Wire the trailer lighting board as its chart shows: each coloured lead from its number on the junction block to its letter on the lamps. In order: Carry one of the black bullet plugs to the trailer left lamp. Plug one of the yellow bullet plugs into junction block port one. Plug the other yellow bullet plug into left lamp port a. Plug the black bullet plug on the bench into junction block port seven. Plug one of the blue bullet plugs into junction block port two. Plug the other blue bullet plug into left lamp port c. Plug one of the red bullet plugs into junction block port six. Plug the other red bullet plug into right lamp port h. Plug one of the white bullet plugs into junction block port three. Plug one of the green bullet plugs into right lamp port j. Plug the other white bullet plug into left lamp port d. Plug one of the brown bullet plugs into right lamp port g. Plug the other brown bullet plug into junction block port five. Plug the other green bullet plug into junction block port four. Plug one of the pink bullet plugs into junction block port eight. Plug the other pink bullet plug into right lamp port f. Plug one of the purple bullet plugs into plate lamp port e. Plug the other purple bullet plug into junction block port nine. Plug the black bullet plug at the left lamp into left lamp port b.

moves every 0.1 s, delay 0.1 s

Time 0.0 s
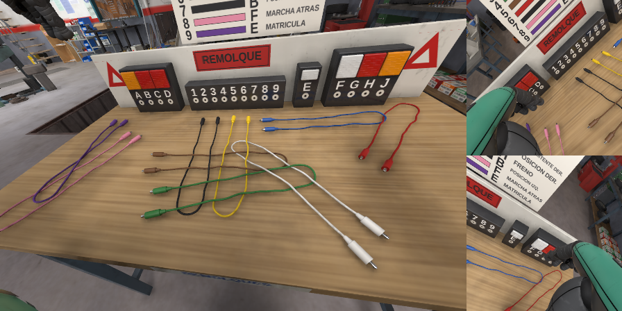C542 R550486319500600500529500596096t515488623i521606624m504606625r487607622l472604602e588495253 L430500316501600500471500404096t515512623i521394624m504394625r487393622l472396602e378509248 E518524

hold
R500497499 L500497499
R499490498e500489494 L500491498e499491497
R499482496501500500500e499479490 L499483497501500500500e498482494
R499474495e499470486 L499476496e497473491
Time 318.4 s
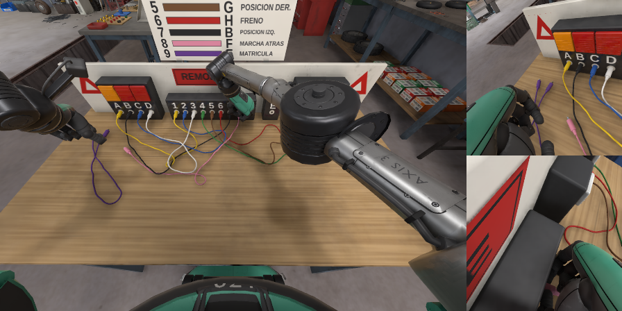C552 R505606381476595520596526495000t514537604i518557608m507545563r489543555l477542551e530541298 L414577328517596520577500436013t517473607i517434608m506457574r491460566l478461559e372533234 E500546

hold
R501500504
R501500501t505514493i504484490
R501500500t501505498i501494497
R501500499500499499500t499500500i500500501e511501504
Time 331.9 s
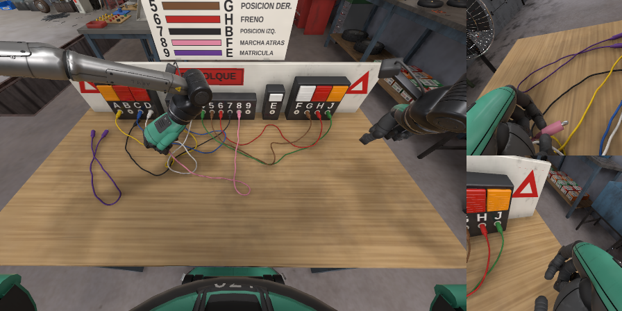C552 R588579328483597520576500564013t517527606i517567608m506544574r490540566l479539559e630532234 L454593332485596523584500554001t518465606i518443609m506455563r490457556l478458551e416517294 E500546

L562513491500512500500e552501514
L561515492501511499500t502488493i498512492e550508511
L559519492501510499500t502486492i503514491
L556522492500508499500t503484491i504516490
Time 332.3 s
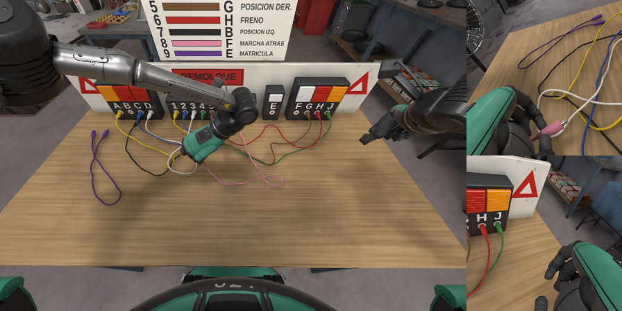C552 R588579328483597520576500564013t517527606i517567608m506544574r490540566l479539559e629532234 L481600329489596526592500539001t518465606i518444608m506455563r490457556l478458551e441519301 E500546

L545523493500506499500t503482489i504517488
L532522495t503480487i504519486e528523501
L517519498t503478486i505521485e514522501
L508515499t502480487i504519486e506519501
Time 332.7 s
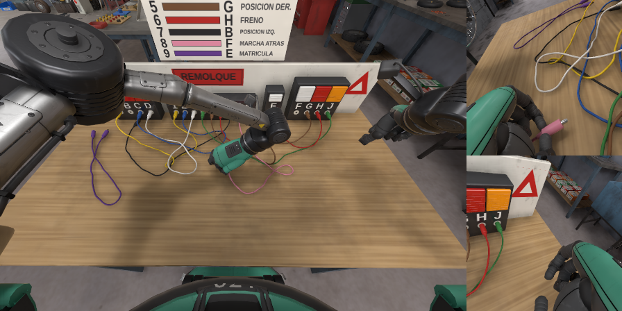C552 R588579328483597520576500564013t517527606i517567608m506544574r490540566l479539559e629532234 L496609327490596526594500534000t518464606i519444608m506455563r490457556l478458551e454528302 E500546

L502511500t502484491i503515490m500500499r500500499l500500499e500515501
L500508500t501488494i502511493r500499498e499511500
L499505500t501490495i502510494r500500499e499507500
L500503500e500504500
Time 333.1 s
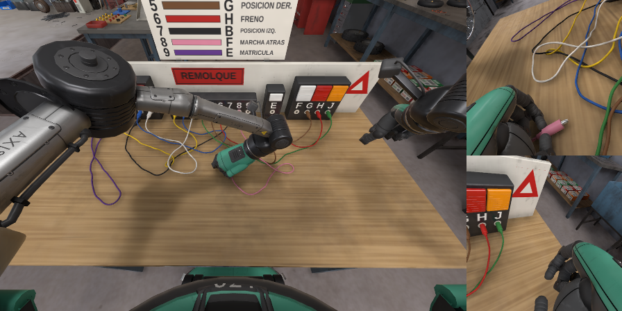C552 R588579328483597520576500564013t517527606i517567608m506544574r490540566l479539559e630533234 L497612327491596526594500534000t518465606i519444608m506455562r490456555l478458550e454532302 E500546

L500502499t501489494l501500501
hold
Lt501487493i500513492m500500501
Lt502485491i501515490
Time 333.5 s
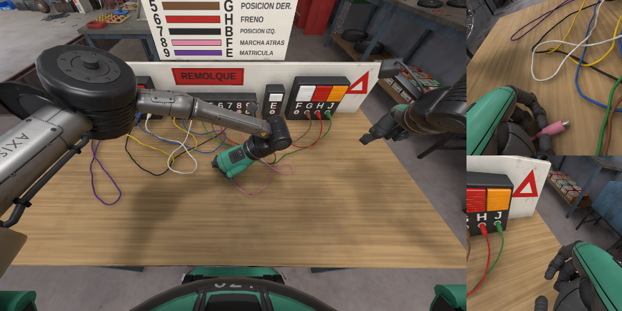C552 R588579328483597520576500565013t517527606i517567608m506544574r490540566l479539559e630532234 L497613326491596526594500534000t518465606i521444609m506455562r490457555l478458551e454533302 E500546

Lt502483490i501516489
Lt501491495i501509495
Lt500500501i502501500m500500499
Lt500501500i501499500
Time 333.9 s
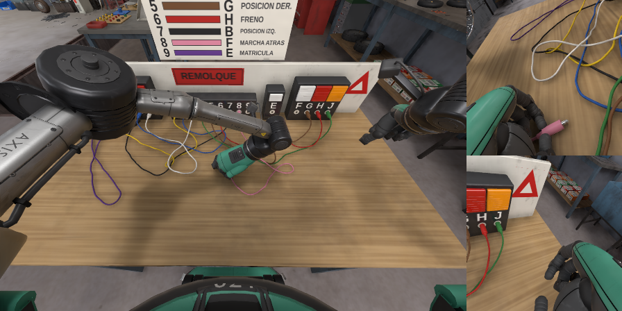C552 R588579328483596520576500564013t517527606i517567608m506544574r490540566l479539559e630532234 L497613326491596526594500534001t518465606i520444609m506455563r490457555l478458551e454533302 E500546

Lt500502500i500498500
Lt500502500i501498500
Lt500503501i501497500
Lt499509501i499490499m500501505r500502504l500502503
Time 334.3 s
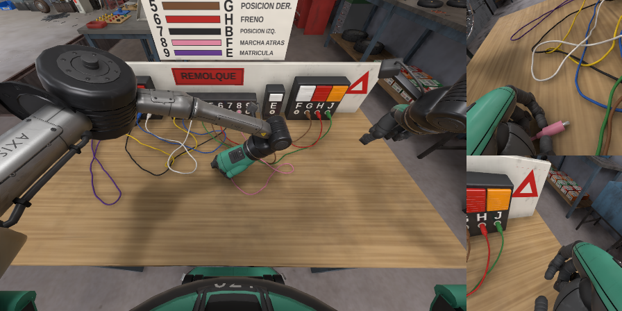C552 R588579328483597520576500564013t517527606i517567608m506544574r490540566l479539559e630532234 L497613326491596526594500534004t518467607i521441609m506455562r490457555l478458551e454533302 E500546

Lt499509501i498491499m500501506r500501503l500501503
Lt499504500i497494500m500501506r500502507l501502506
Lt500499499i498499500m500500506r500501504l500500504
L500499500m500500506l500500503
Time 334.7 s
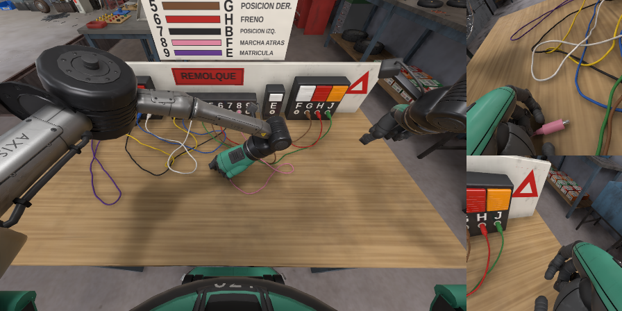C552 R588579328483597520576500564013t517527606i517567608m506544574r490540566l479539559e630532234 L497613326491596526594500534016t517475607i518432608m506456568r490459561l478460555e454533302 E500546

Lm500500505r500500502l500500502
L500495500r500500502
L500488500r500500502
L496481500500502500500m500500501r500500502l501500501
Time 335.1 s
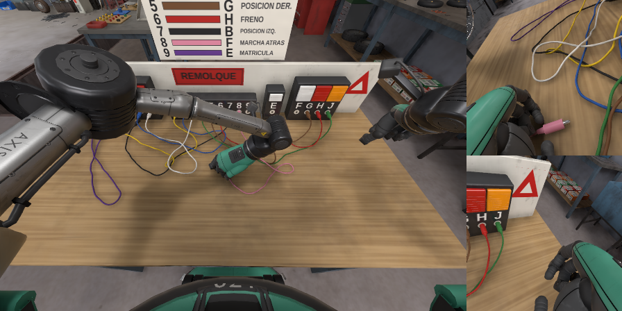C552 R588579328483597520576500564013t517527606i517567608m506544574r490540566l479539559e630532234 L497611326491596526594500534014t517473606i518433608m506456574r490459564l478460558e453532302 E500546

L490477500500504500500r500500502
R493501500500501500500 L477474501500509500500
R481503499500503500500 L461471501500516500500l500501501
R463506499499505500500 L448471501499522500500e444459490
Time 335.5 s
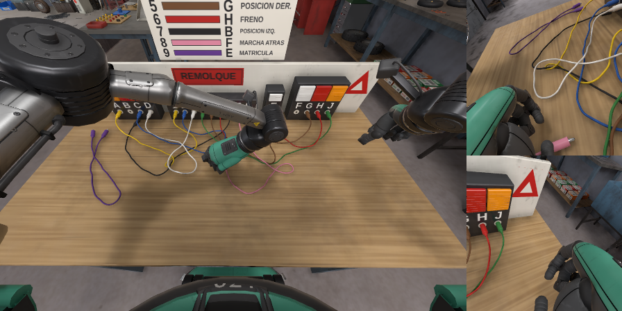C552 R586579328483596520577500564013t517527606i517567608m506544574r490540566l479539559e629532235 L491602327493596527597499525013t517473606i518433608m506456574r490459566l479460559e447527302 E500546

R446509499499507500500 L442474501499524500500e441456483
R436511499500508499500 L440476501499524501500e439462475
R434514498500508499500e470497576 L440480500499523501500
R434512499500508500500 L440480500499523501500e427486459
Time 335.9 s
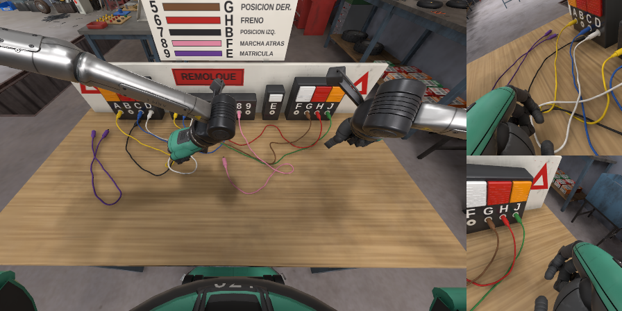C552 R565583327486597521583500556013t517527606i517567608m506544574r490540566l479539559e625531254 L468592327502596528600500492013t517473606i518433608m506456574r490459566l478461559e424511296 E500546

R435511500500508500500 L439480500499523501500e424494448
R433514498500508500500e443499565 L438483499499523501500e424511437
R433514498500508500500e434488559 L439483500499522500500e427530427
R433514498500508500500e427477550 L440485500499521500500e436548419
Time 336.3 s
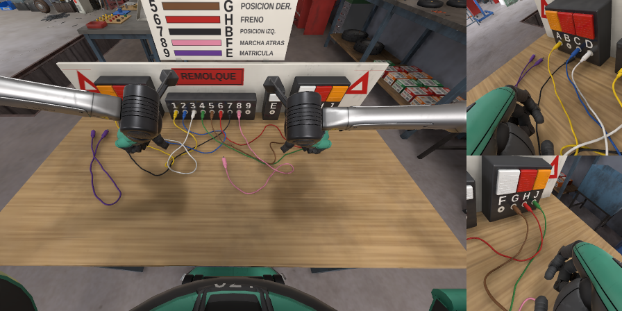C552 R539589327488597523589500546013t517527606i517567608m506544574r490540566l479539559e607530282 L445585327511596524592500460013t517473606i518433608m506456574r490459566l478461559e394508276 E500546

R434514499500507500500e422471539 L439485500499520501500e451555415
R435516498500506500500e418472528 L443487500500516501500
R436518498500506501500e421487519 L452490499500511501500
R443519498500505501500e435503511 L467492500
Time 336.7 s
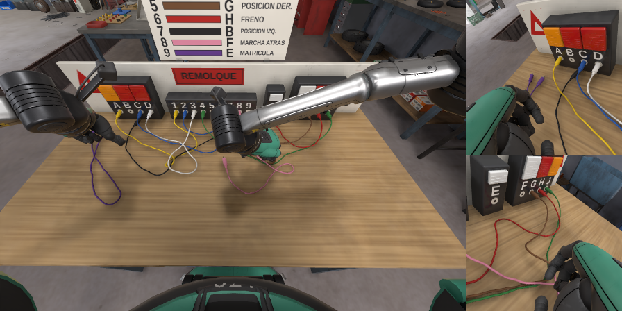C552 R510596326491597525593499536013t517527606i517567608m506544574r490540566l479539559e568519301 L420578327517597520578500438013t517473606i518433608m506456574r490459566l478461559e373530239 E500546

R455518499e452514506 L479495500500502501500
R470515500 L489496501
R483514499499500501500 L496500500500500500500
R491507500
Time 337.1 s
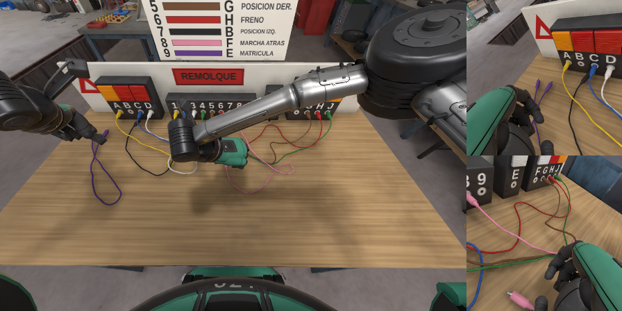C552 R496603326492597524594500533013t517527606i517567608m506544574r490540566l479539559e553524302 L414577327516597520577500436013t517473606i518433608m506456574r490459566l478461559e373534233 E500546

hold
hold
R501500500
hold
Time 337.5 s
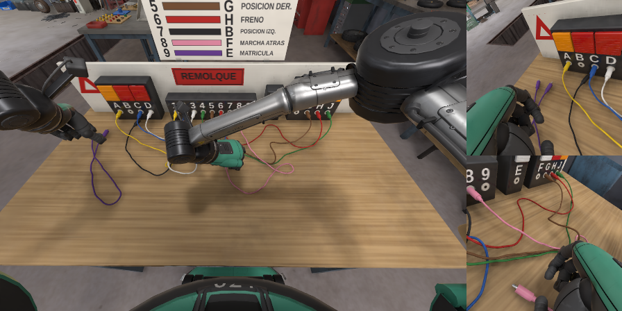C552 R495604326491597524594500533013t517527606i517567608m506544574r490540566l479539559e552525302 L414577328517597520577500436013t517473606i518433608m506456574r490459566l478461559e373534233 E500546

hold
hold
R496512503500506500500
R493524507500512500500
R493527507500510500500e485527500
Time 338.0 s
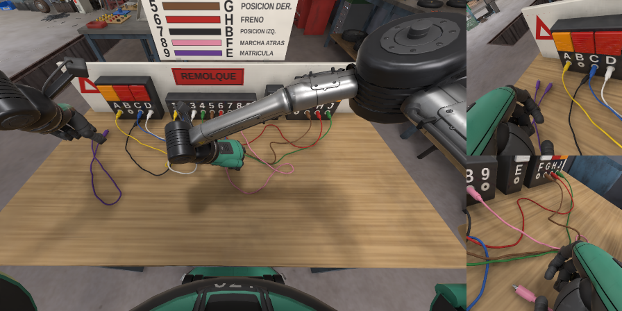C552 R495605326492597524595500531013t517527606i517567608m506544574r490540566l479539559e551526302 L414577328517597520577500436013t517473606i518433608m506456574r490459566l478461559e373534234 E500546

R497520504e495525500
R500513501e501517500
R501507500
hold
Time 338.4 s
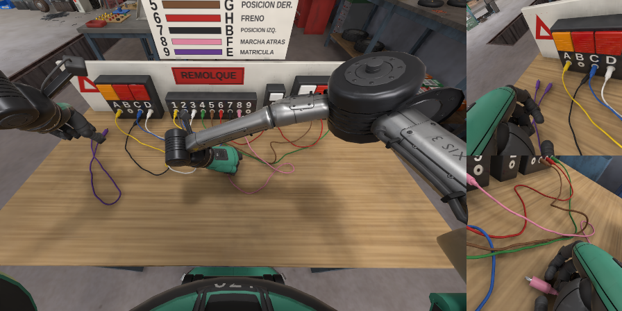C552 R494614328494597525597500522013t517527606i517567608m506544574r490540566l479539559e548535302 L414577327517597520577500436013t517473606i518433608m506456574r490459566l478461559e373533233 E500546

hold
hold
R500501500 L500500500
Ri500500499
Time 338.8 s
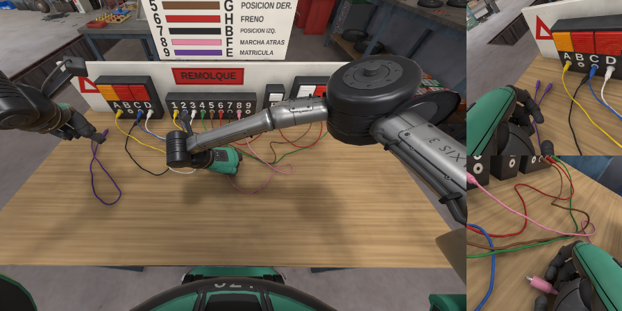C552 R493614328494597525597500523013t517527606i517567608m506544574r490540566l479539559e548536302 L414577327517597520577500436013t517473606i518433608m506456574r490459566l478461559e373534233 E500546

Rt501505500i501495500
Rt500505500
hold
Ri501495500
Ri500495500
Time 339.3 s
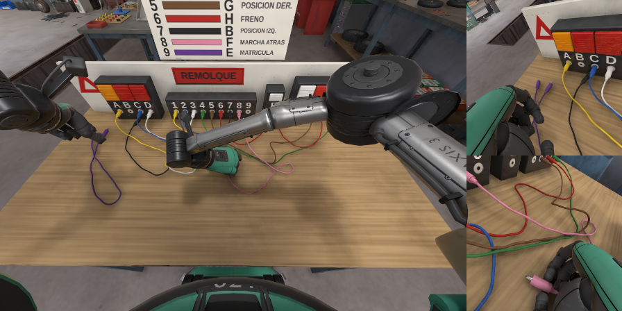C552 R493614328494597525597500523006t518531606i518562608m506544574r490540566l479539559e548536302 L414577327517597520577500436013t517473606i518433608m506456574r490459566l478461559e373534233 E500546

Rt500502500i500495500
R500500500t500503500i500495500
R500498499t500502499i500497498
R500494499t501510495i502490494m500500498r500501498l500500498
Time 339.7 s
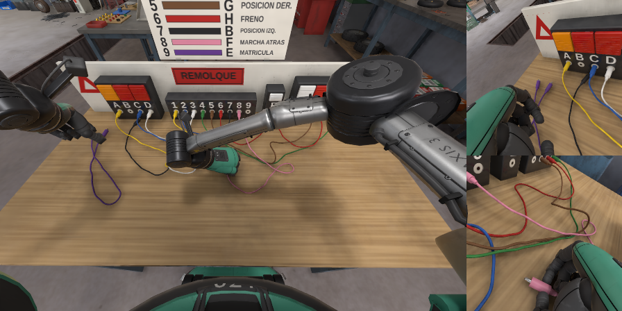C552 R493614328494597525597500523002t517533607i518558608m506544574r490540566l479539559e548536302 L414577327517597520577500436013t517473606i518433608m506456574r490459566l478461559e373534233 E500546

R501490499t502517489i504484488m500500497r500500497l501500497
R501485498t502513493i503488493m500500497
R501481497t501509496i501491496m500500497r500500497l501501497
R501478497i502491496m500500497r500500497
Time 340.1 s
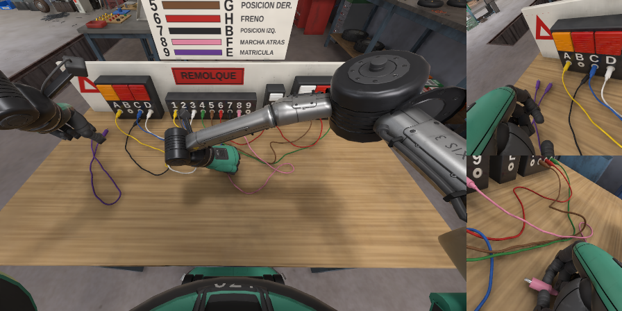C552 R494611327494597525597500523000t517535605i519556607m506544571r490540563l479539557e549534302 L414577327517597520577500436013t517473606i518433608m506456574r490459566l478461559e373534233 E500546

R501478497m500500497l500500498
R500482498m500500497r500500497l500500498
R500490499
Rm500500497r500501497l500501498
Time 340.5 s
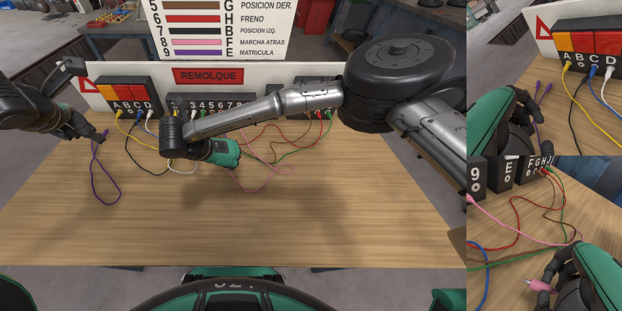C552 R494603326494597525597500523000t517535606i520556608m506544568r491540560l479540554e550530302 L414577327517597520577500436013t517473606i518433608m506456574r490459566l478461559e373534233 E500546

hold
Rm500500497l500501498
R501499500m500501498r499501498
R505490502500501499500e502488499
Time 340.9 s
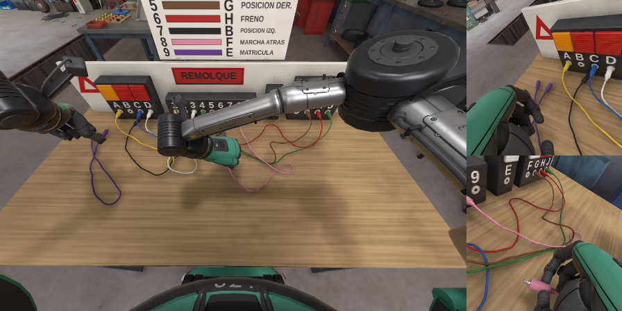C552 R494602326494597525597500523000t517535606i520556608m506544564r491541557l479541552e550529302 L414577327517597520577500436013t517473606i518433608m506456574r490459566l478461559e373534233 E500546

R511481505501502499500e507479499
R525476512502504499500t502510495i500490494r500502499l500501500e519474498
R540479518502506498500t502509496i500491495e531481498
R550482524502507497500m500500499
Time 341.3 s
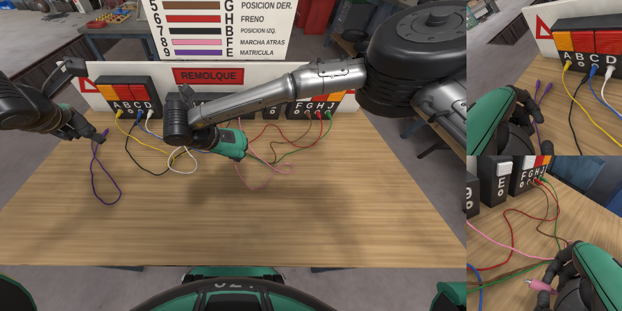C552 R501595330496596527598499519001t517535606i518556607m506545563r490542556l478542551e554523302 L414577327517597520577500436013t517473606i518433608m506456574r490459566l478461559e373534233 E500546

R552490525502507497500e533485495
R552493526503507497500e528481493
R552496526503508497500e527484492
R552500525502507497500t502510495i502490495e528495493
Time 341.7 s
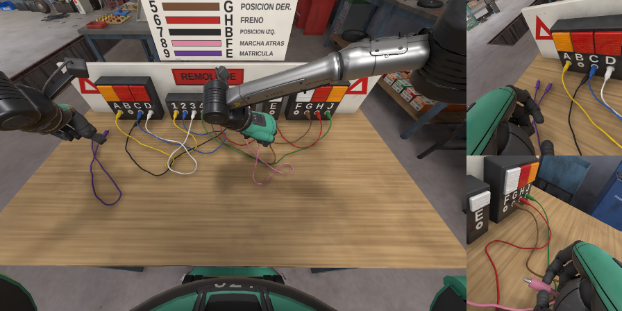C552 R524591341503595531600494508001t518534606i519556607m506545562r490543556l478542551e570515300 L414577327517597520577500436013t517473606i518433608m506456574r490459566l478461559e373534233 E500546

R552501526502507497500e526501494
R552506527502507497500i502491495e523502494
R551507528502507497500t501509495e519504495
R549509528502506497500t501510494i502490494e520510495
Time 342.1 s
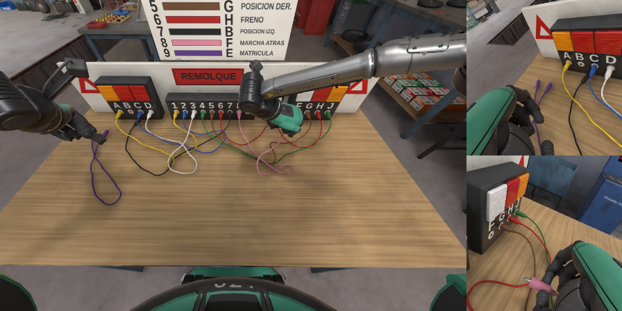C552 R542593351509594532600491499001t518534606i519556608m506545562r490543556l478542551e577515298 L414577327517597520577500436013t517473606i518433608m506456574r490459566l478461559e373534233 E500546

R547513527502505498500t501513493i502488493
R539515524t502515492i503486491
R528516519501501499500t502517491i503484490
R515513513t502518489i504483488
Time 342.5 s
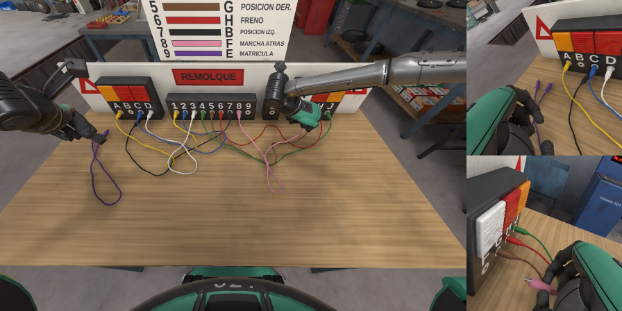C552 R560598362513593533599489493001t518535606i519556608m506545562r490543556l478542551e584519296 L414577328517597520577500436013t517473606i518433608m506456574r490459566l478461559e372534233 E500546

R507510508t502520488i504481487
R502505504t502517491i503484490l500500499
Rt501512494i502488493m500501499r500501499
Rt501509496i501491495
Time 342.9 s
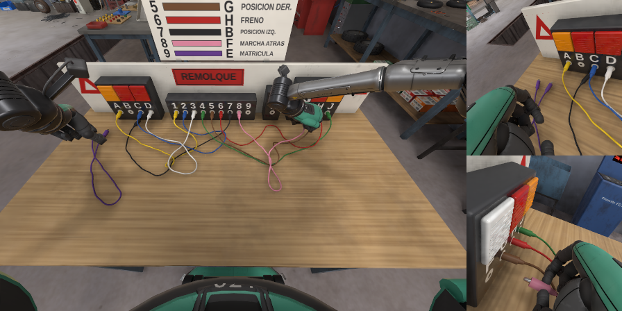C552 R563602365514593533599488493000t518535606i519556608m506545562r490543556l478542551e584522297 L414577328517597520577500436013t517473606i518433608m506456574r490459566l478461559e373534233 E500546

Ri501491495
Rm500500501
hold
hold
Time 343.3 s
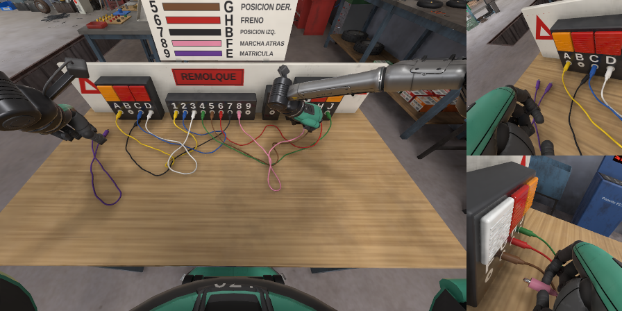C552 R563602365514593534599488493001t518534606i519556608m506546562r490544555l478542550e584522297 L414577328517597520577500436013t517473606i518433608m506456574r490459566l478461559e373534233 E500546

Rt501509495r500499501
hold
hold
hold
hold
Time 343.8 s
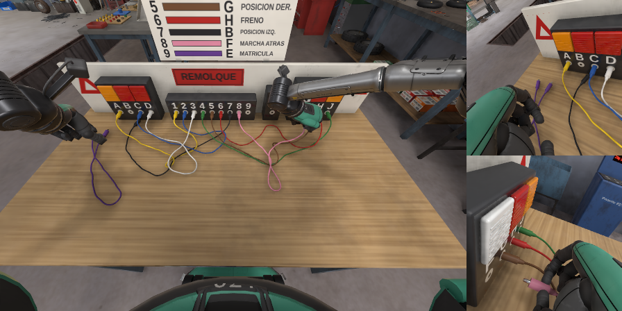C552 R563602365514593534599488493001t518534606i519556608m506545562r490543556l478542550e584522297 L414577328517597520577500436013t517473606i518433608m506456574r490459566l478461559e373534233 E500546

R500503504497500500500
R500506508494500501500
R500509511492500501500
R501509512493500500500
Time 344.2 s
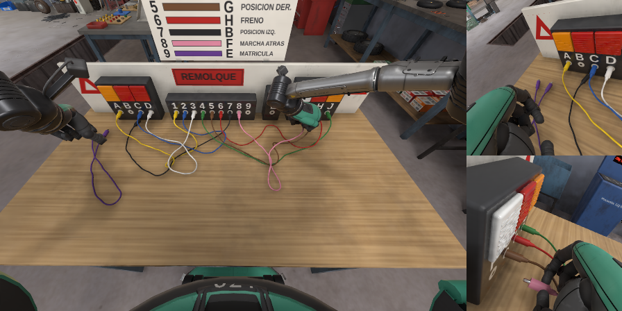C552 R563604367513595527599488494001t518534606i519556608m506545562r490543556l478542550e581524298 L414577328517597520577500436013t517473606i518433608m506456574r490459566l478461559e373534233 E500546

R500507511494500500500
R500504508
R500501504
R501500501500499500500
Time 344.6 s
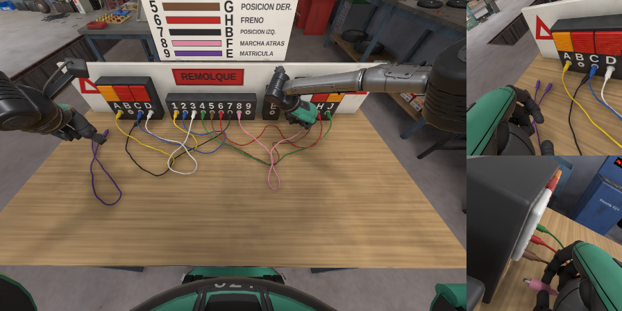C552 R563606370513597522599488495001t518534606i519556608m506545562r490543556l478542550e578527299 L414577328517597520577500436013t517473606i518433608m506456574r490459566l478461559e373534233 E500546

hold
hold
hold
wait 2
R500500505500501500500
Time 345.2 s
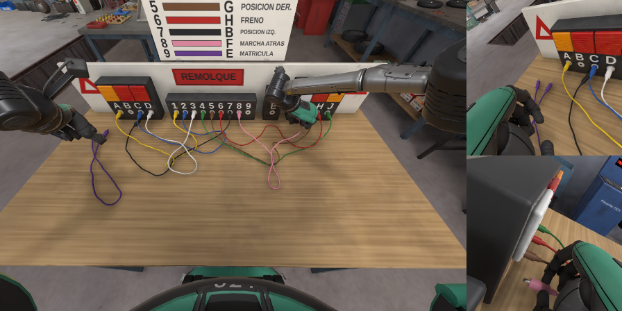C552 R563606370513597522599488495001t518534606i519556608m506545562r490543556l478542550e578527299 L414577328517597520577500436013t517473606i518433608m506456574r490459566l478461559e373534233 E500546

R500499510
R500500511
R500500509
R500500507
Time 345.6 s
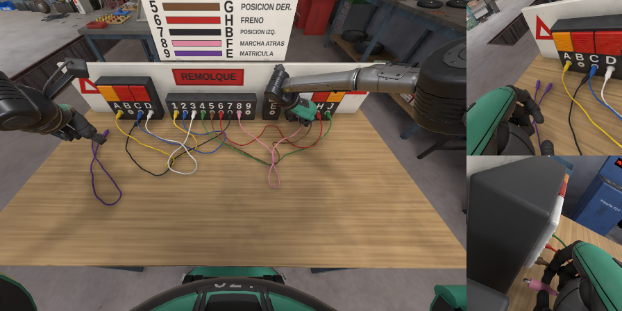C552 R563606374513597521599488494001t518534606i519556608m506545562r490543556l478542550e575528300 L414577328517597520577500436013t517473606i518433608m506456574r490459566l478461559e373534233 E500546

R500499506
R500499505
R500500505
R500500507
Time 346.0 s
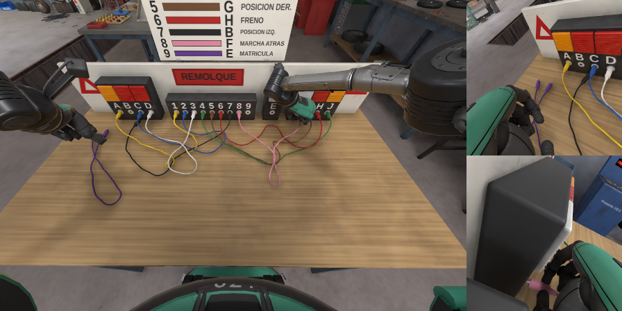C552 R563606376513597522599488495001t518534606i519556608m506545562r490543556l478542550e573529301 L414577328517597520577500436013t517473606i518433608m506456574r490459566l478461559e373534233 E500546

R500500507
Rt503510495i501490494l501500501
R500500503t504513493i502488492
Rt504515492i503486491
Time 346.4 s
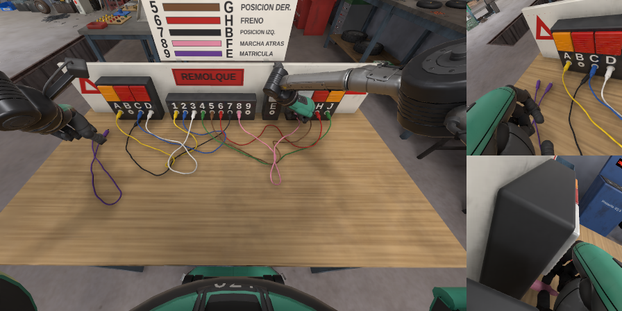C552 R563606378513597522599488495001t517535606i519556608m506545562r490543556l478542551e572530302 L414577328517597520577500436013t517473606i518433608m506456574r490459566l478461559e373534234 E500546

R501500503t504517491i504485490
Rt504519489i504483488
Rt504520487i504481486
R501500503
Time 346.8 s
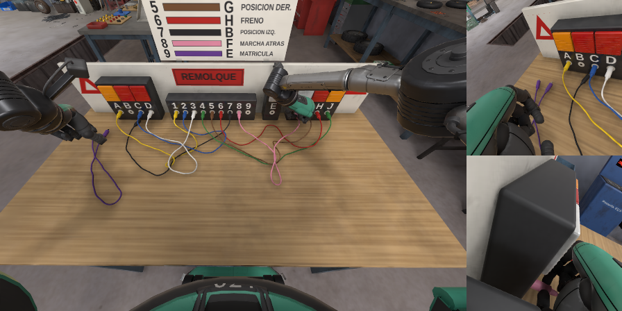C552 R563606378513597522599488495001t517535606i519556608m506545562r490543556l478542551e572530302 L414577328517597520577500436013t517473606i518433608m506456574r490459566l478461559e373534234 E500546

R501500505t504520488
R501500508
R502500509
R503500508
